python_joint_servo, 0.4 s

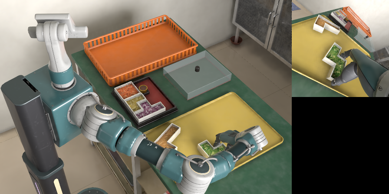R joints 62 73 -77 77 124 -69 -87, 480 -385 38, 0 0 -100, 20 98 0, 86, tips 15 -2 126, 23 99 126, 6 98 126, -9 40 60, -21 40 54. Torso joints 633. Base. Camera -368 -899 1338, 46 53 -72, 74 -67 -2
arm.servo_j([1.079, 1.279, -1.340, 1.345, 2.157, -1.206, -1.527])
arm.gripper.move(0.086)
arm.move_thumb(0.015, -0.002, 0.126)
arm.move_index(0.023, 0.099, 0.126)
arm.move_middle(0.006, 0.098, 0.126)
arm.move_ring(-0.009, 0.040, 0.060)
arm.move_little(-0.021, 0.040, 0.054)
torso.move(0.633)
base.move(0.000, 0.000, 0.000)

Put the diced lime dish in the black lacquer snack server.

arm.servo_j([1.138, 1.310, -1.304, 1.443, 2.120, -1.248, -1.408])
arm.gripper.move(0.071)
arm.move_thumb(0.016, 0.034, 0.125)
arm.move_index(0.022, 0.078, 0.129)
arm.move_middle(0.006, 0.080, 0.125)
arm.move_ring(-0.010, 0.041, 0.057)
arm.move_little(-0.021, 0.042, 0.051)
